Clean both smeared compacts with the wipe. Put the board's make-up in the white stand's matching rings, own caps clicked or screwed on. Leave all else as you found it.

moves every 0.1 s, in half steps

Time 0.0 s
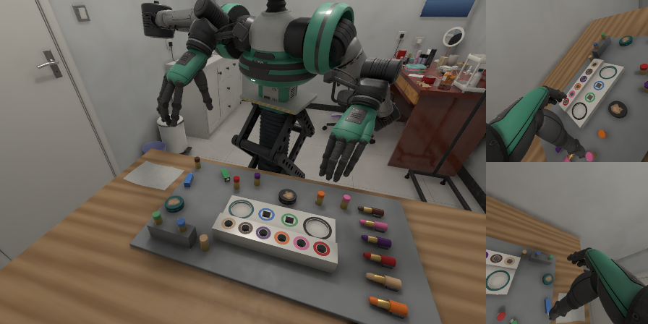C536 R467555376500600500436500423096t515488623i521606624m504606625r487607622l472604602e429514462 L555581360500600500564499577096t515512623i521394624m504394625r487393622l472396602e616580429

hold
L490496498
L473492494
L447490489
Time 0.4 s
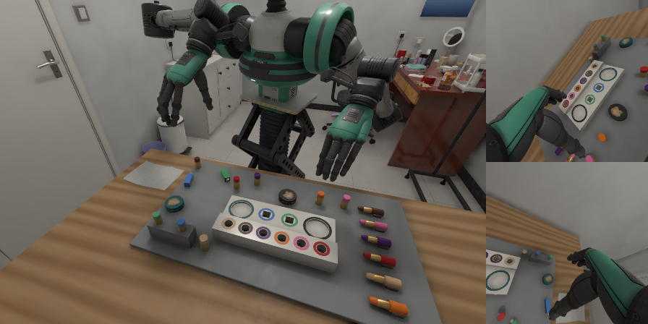C536 R467555376500600500436500423096t515488623i521606624m504606625r487607622l472604602e429514462 L552580360501600500564499577096t515512623i521394624m504394625r487393622l472396602e616580427

L422494484
L405498481
L398502479
L398502479
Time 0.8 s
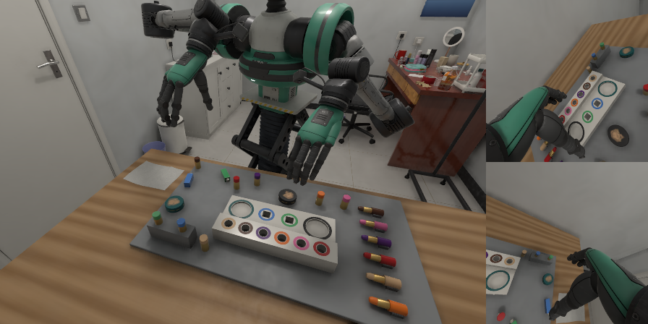C536 R467555376500600500436500423096t515488623i521606624m504606625r487607622l472604602e429514462 L533580356501600501564499577096t515512623i521394624m504394625r487393622l472396602e614575410

L403504479500498500500
L420504483
L440502487
L462500494
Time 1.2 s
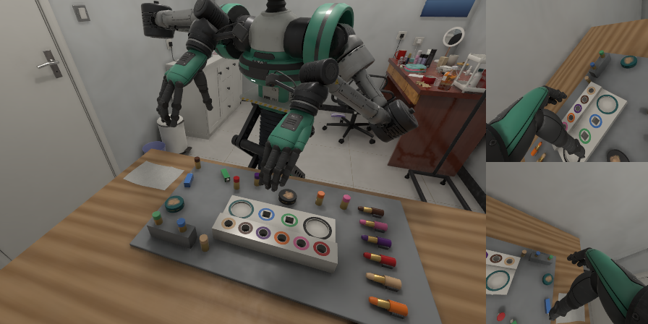C536 R467555376500600500436500423096t515488623i521606624m504606625r487607622l472604602e429514462 L518581353502600501563498577096t515512623i521394624m504394625r487393622l472396602e605571395

R501498501
hold
hold
L500500500
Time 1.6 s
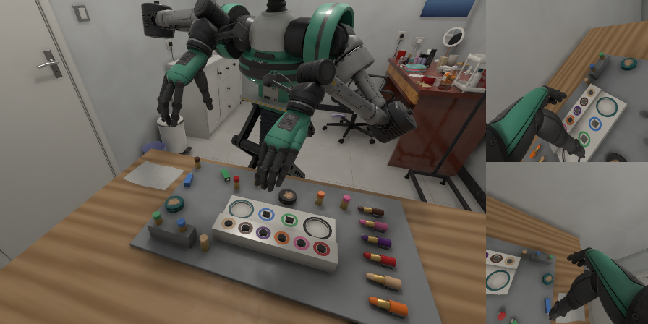C536 R468555376500600500436500423096t515488623i521606624m504606625r487607622l472604602e429513462 L517581353501600501563499577096t515512623i521394624m504394625r487393622l472396602e604571394

B500501501
B499506510
B496514526
B493524545
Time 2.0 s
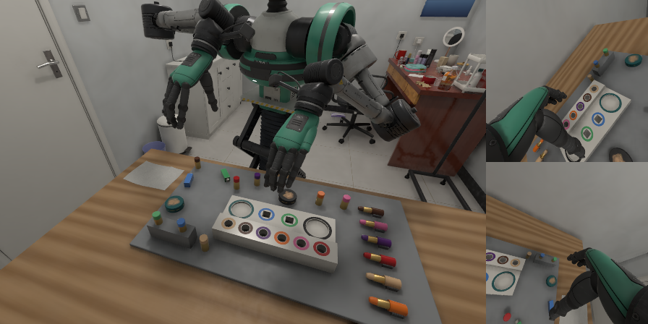C536 R474555372501600499440500420096t515488623i521606624m504606625r487607622l472604602e432513458 L525581351502600501560499580096t515512623i521394624m504394625r487393622l472396602e608571396

B491533560
B489539569
B488540573
B488539571
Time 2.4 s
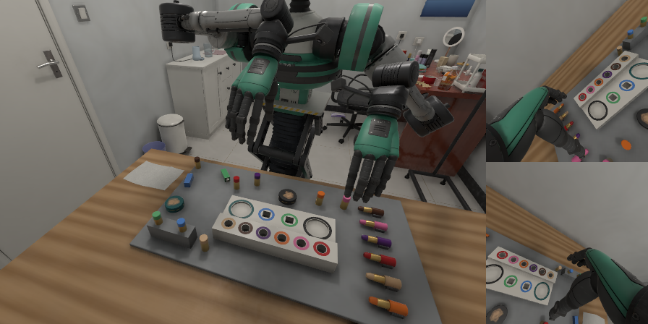C536 R513555357500600500456500410096t515488623i521606624m504606625r487607622l472604602e452514435 L566581346501600501544499590096t515512623i521394624m504394625r487393622l472396602e637571405

B490534564
B492528551
L496498501500500500500 B495519535
B498509517
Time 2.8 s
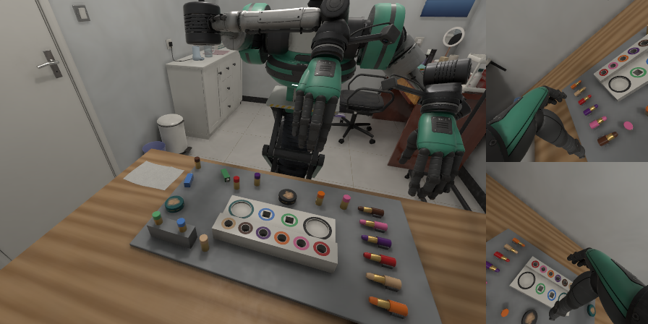C536 R539555352499600500468500405096t515488623i521606624m504606625r487607622l472604602e471513419 L594581348500600501532499595096t515512623i521394624m504394625r487393622l472396602e658571417

hold
hold
hold
hold
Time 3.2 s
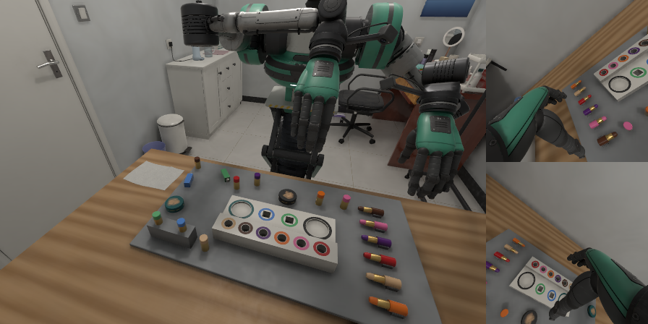C536 R537555352500600500468500405096t515488623i521606624m504606625r487607622l472604602e472513418 L592581348501600501531499595096t515512623i521394624m504394625r487393622l472396602e659571418

hold
hold
hold
hold
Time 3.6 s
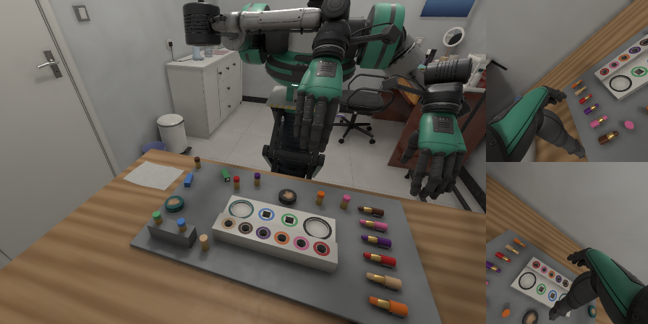C536 R539555352500600500468500405096t515488623i521606624m504606625r487607622l472604602e472513418 L593581348500600501531499595096t515512623i521394624m504394625r487393622l472396602e659571418

hold
hold
hold
R504502502502500496500
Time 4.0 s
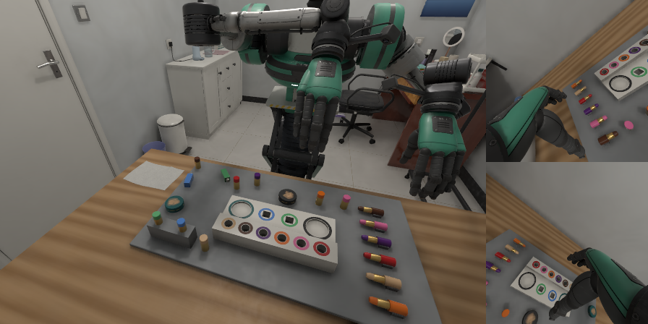C536 R539555352500600500468500405096t515488623i521606624m504606625r487607622l472604602e472513418 L593581348500600501531499595096t515512623i521394624m504394625r487393622l472396602e659571418

R511504503503500489500
R522508504505502479500
R532512506509502471500
R542512508514504461500
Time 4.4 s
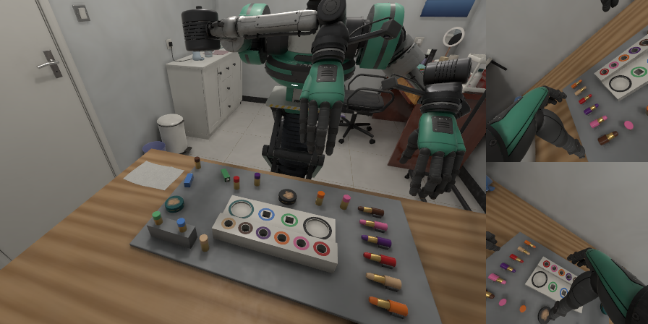C536 R544557353516599505468509406096t515488623i521606624m504606625r487607622l472604602e471517418 L593581348500600501531499595096t515512623i521394624m504394625r487393622l472396602e659571418

R549510510515504451500
R555504510519508443500
R555496510524510433500
R555486507527514425500
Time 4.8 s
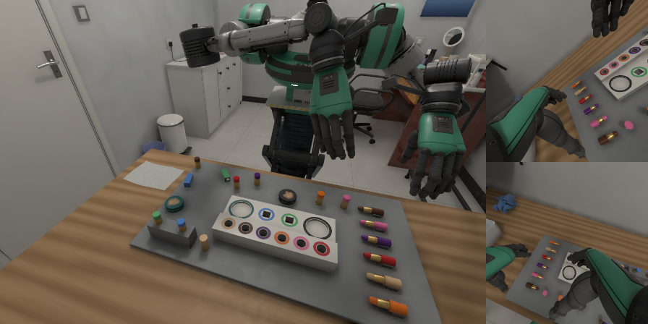C536 R557557355554582515472535411096t515488623i521606624m504606625r487607622l472604602e469526419 L593581348500600501531499595096t515512623i521394624m504394625r487393622l472396602e659571418

R549474501529520418500
R539460492533526411500
R520446480538530404500
R495438467541534399500e490594533
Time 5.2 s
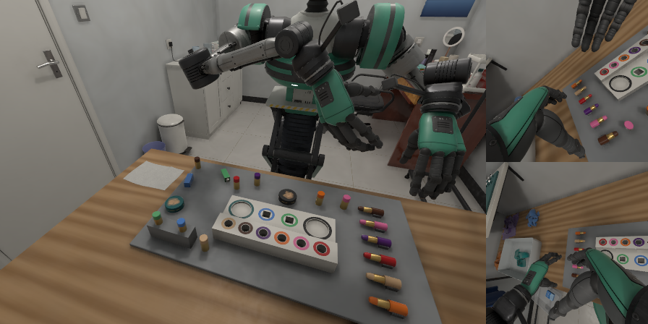C536 R565546353594531515490567427096t515488623i521606624m504606625r487607622l472604602e466541422 L593581348500600501531499595096t515512623i521394624m504394625r487393622l472396602e659571418

R463436453546540395500
R431438441552546390500
R400442431556548383500
R378446429565548372500
